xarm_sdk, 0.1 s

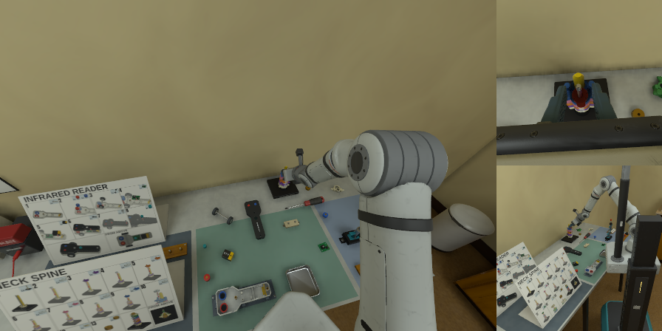R 491 536 151, 32 64 -69, 90 -44 1, 35. Base. Head 50 46. Camera -24 212 796, 45 53 -72, 77 -64 0
arm.set_servo_cartesian([491.4, 536.3, 150.7, 179.0, -46.0, 64.7])
arm.set_gripper_position(267)
base.move(0.0, 0.0, 0.0)
head.move(50.0, 46.1)

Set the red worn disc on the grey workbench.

arm.set_servo_cartesian([492.0, 538.5, 144.4, 178.9, -46.1, 64.7])
base.move(0.3, 0.0, 0.0)
